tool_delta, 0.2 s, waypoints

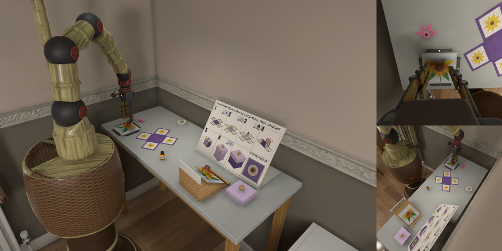R -374 732 1447, -1 100 -1, 66 0 -75, 54. Base. Camera 813, 0 48 88, 100 -1 0

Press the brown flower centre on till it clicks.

R500499465509511500512 B500500500
